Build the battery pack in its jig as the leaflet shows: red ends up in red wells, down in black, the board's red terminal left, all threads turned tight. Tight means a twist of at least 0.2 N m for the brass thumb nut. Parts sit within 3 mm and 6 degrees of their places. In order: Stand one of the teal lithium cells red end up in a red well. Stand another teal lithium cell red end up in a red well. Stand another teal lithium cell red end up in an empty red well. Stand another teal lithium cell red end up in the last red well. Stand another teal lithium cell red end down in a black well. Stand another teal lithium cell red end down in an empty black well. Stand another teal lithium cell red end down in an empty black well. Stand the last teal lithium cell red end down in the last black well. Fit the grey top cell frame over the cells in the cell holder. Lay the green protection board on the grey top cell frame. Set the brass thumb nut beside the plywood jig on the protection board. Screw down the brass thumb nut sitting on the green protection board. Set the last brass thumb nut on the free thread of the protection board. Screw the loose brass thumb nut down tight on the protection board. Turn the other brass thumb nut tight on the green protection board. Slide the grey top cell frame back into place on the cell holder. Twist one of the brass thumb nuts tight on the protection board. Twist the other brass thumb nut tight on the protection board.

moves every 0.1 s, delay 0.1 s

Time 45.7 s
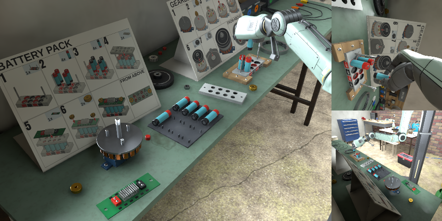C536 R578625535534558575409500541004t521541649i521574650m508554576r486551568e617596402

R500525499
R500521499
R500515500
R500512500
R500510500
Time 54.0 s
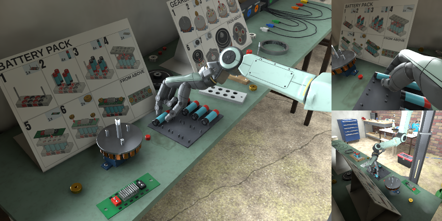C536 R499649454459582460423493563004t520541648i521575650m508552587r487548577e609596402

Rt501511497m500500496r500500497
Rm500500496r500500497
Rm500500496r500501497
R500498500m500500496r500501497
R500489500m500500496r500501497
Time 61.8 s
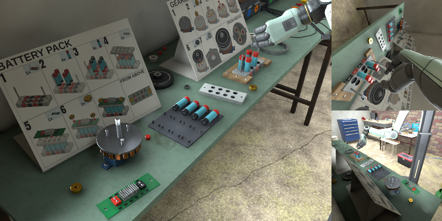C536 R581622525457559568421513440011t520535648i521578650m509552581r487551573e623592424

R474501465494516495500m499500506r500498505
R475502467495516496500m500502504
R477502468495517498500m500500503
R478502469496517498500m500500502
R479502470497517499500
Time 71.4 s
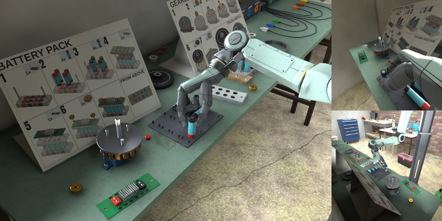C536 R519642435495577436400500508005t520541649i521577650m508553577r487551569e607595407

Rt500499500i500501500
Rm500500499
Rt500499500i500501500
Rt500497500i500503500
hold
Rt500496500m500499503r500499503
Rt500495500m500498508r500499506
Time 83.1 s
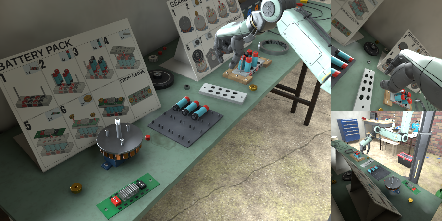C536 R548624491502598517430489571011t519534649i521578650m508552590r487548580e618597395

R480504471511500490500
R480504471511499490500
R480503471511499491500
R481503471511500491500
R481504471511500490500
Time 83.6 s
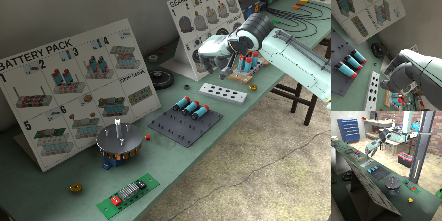C536 R538625475520590539428486568011t519534649i521578650m508552590r487548580e622597390

R479506469511500490500
R478509468511500490500
R480515471510499490500
R485524478510499491500
R491528487508500492500
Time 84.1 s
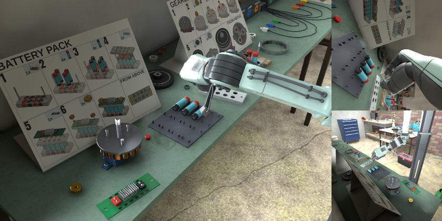C536 R527629459535573558425486564011t519534649i521578650m508552590r487548580e616597391

R496524495506500494500
R499515499503500497500
R500506500
hold
hold
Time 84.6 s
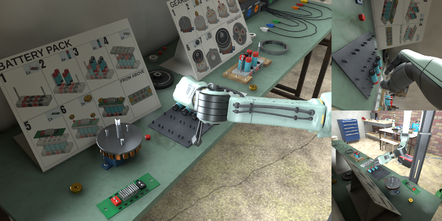C536 R525639456542563565424486563011t519534649i521578650m508552590r487548580e612597391

hold
hold
hold
hold
R500509499
R500517499
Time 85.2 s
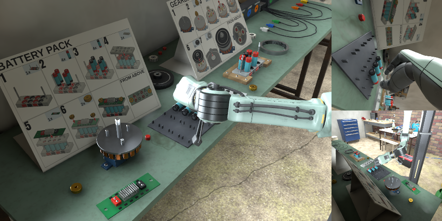C536 R525639456541564565424486563011t519534649i521578650m508552590r487548580e612597391

R500518500500501500500
R500517500
R500514500500500500500
R500511500
R500506500
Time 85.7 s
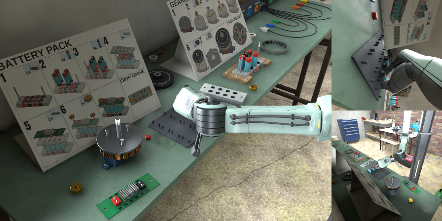C536 R525649456542563565424486563011t519534649i521578650m508552590r487548580e610597392

hold
hold
Rt501505500
Rt501506500
Rt501506500
Rt500506500
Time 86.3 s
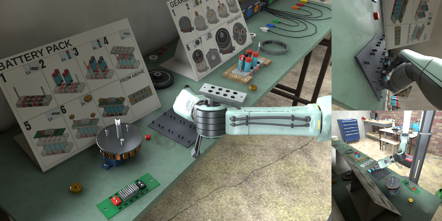C536 R525649456542564565424486563008t519538649i521577650m508552590r487548580e610597392

Rt500505500
Rt500502499i500498500
Rt501506497i501493498m500500498r500500498
Rt502511496i502488497m500499496r500500496
Rt502512496i502487496
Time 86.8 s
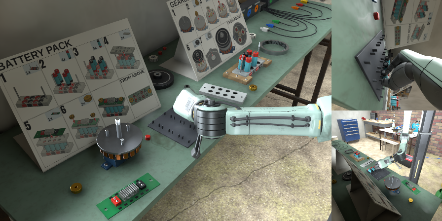C536 R525649455542564565424486563004t519541649i521577650m508552589r487548579e610597392

Ri502488497m500500496r500500496
Rm500500496r500500497
Rm500500496r500500497
Rm500500496r500501497
R500496500499500500500
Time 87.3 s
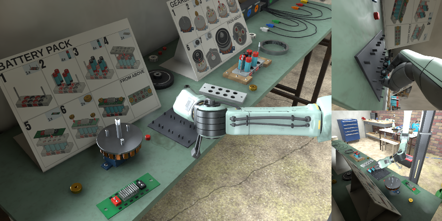C536 R525649456542564565424486563003t519542648i521576650m508552583r487548573e610597392

R500488500497500501500m500500496r500501497
R500483500495500504500t501510497i501490497r500501497
R501485500492500506500t501508498i501492498m500501497r500501497
R501487500490499507500t501510497i501490497r500501498
R500488500490499508500t501511497i502489497m500502498r500502499
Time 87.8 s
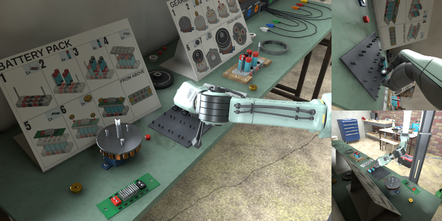C536 R525644455538571559424487564003t520542648i521576650m508552577r487550569e613597392

R500489500489499508500t501512497
R498489499488499509500
R498488498487499510500
R498489497486499510500
R497490497485499511500
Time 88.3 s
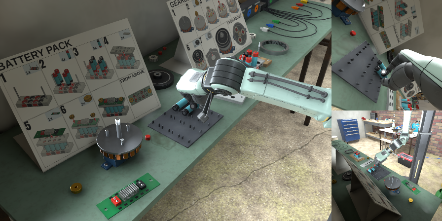C536 R524638454524588542425489565004t519542649i521576650m508554576r487552568e619597391

R496491496485499511500
R496492496486499511500
R496494496485499511500
R496495495485499511500
R496495495485499511500
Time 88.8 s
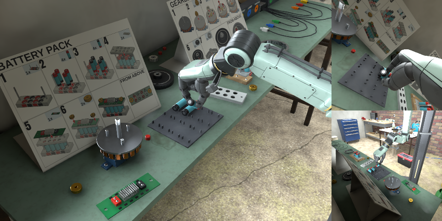C536 R521634450503599514425493566004t519542649i521576650m508554575r487552568e621597390

R496497495485499511500
R495497495485498511500
R495498495485499511500
R495499495486499511500
R495500494486499511500
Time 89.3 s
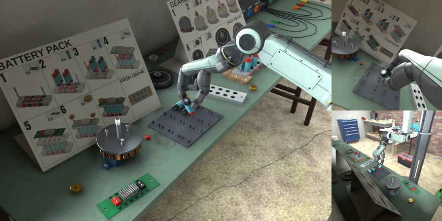C536 R517632446482597485425497566004t519542649i521576650m508554575r487552568e622597390

R495502494487499510500
R496504495488499509500
R496506496489499508500
R497507497490499508500
R498507498491499507500t502512496
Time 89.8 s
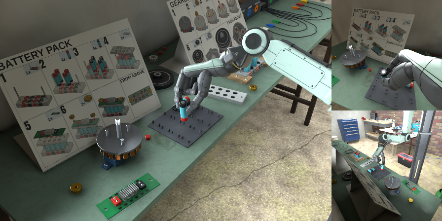C536 R514634442466586462424499565004t519542649i521576650m508554575r487552568e622597390

R499510499492500506500
R499514499494500504500t503510497i501490497
R499515498497500502500t502505498i500494498
R499513499499500501500t502504499i500495499
R500510500m500500501r500499501
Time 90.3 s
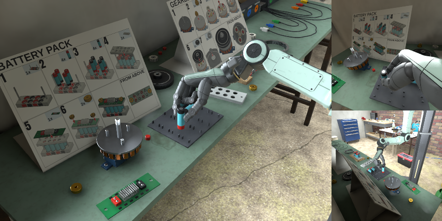C536 R512639441459577451423500564005t520542649i521576650m508554575r487552568e621597390

R501504500t501505499m500499502
Rr500499501
Rm500500502r500500501
hold
Rt500503499i500498499
Rt500499500i500499500m500500499r500500499
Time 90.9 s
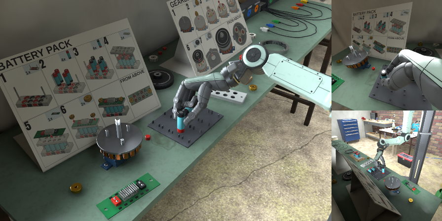C536 R513642441459577451423500564005t521541649i521576650m508554578r487551569e621597390

Ri500501500
Rt500499500
Rt500499500i500501500
Rt500499500i500502500
Rt500496500i499504500
Rt500496500m500499501r500499501
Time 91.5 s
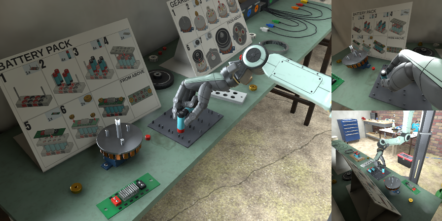C536 R513642441459577451423500564008t520539649i521578650m508554577r487551568e621597390

Rt500495500i500501500m500499506r500498506
Rt499497500i500499500m500499509r500497508
Rm500498505r500499507
Rm499500506r500500505
Rm499500503r500500503
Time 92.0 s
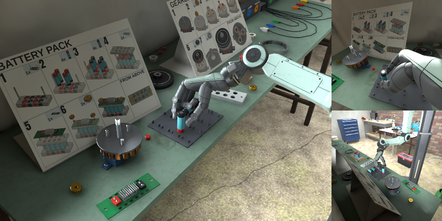C536 R513642441459577451423500564014t520533649i520580650m509552585r487548576e621597390

Rm500500503r500500502
R499497500m500501502
R499491500m500501502r500500501
R499487500
R499487500
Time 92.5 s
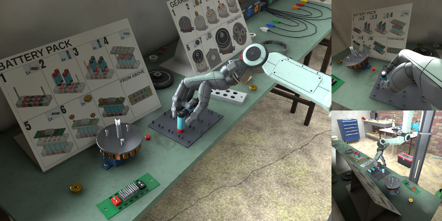C536 R512640441459577451423500564014t520533649i520580650m508552589r487548579e621597390

R498491500
hold
R500499500
hold
hold
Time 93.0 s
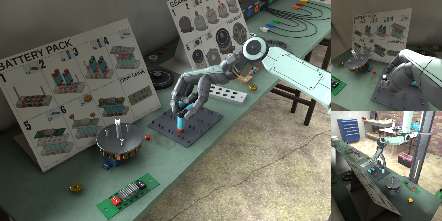C536 R512636441459577451423500564014t520533649i520580650m508552589r487548580e621597390

hold
hold
hold
R500500498
R499500497
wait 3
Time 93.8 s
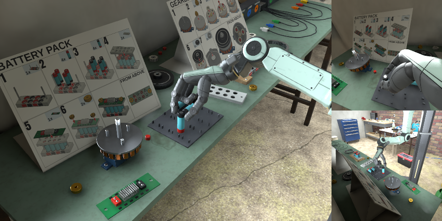C536 R512636440459577451423500564014t520533649i520580650m508552589r487548580e621597390

Rt500504500i501496500
Rt500505500i501495500
Rt500505500i501495500
Rt500505500i500495500
Rt499500500i500497500
Rt500504499i500495499m500500499r500500499
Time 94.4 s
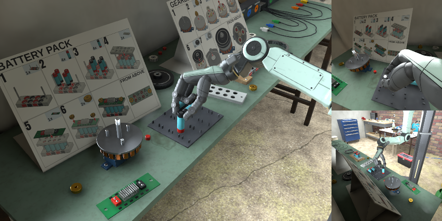C536 R512636440459577451423500564007t520538649i521575651m508552589r487548580e621597390

Rt501509497i501491497m500500497r500500497
Rt502514496i502488496m500500496r500500496
Rt501513496m500500496r500500496
Rt501514496i502488496m500500496r500500497
Rm500500496r500500497
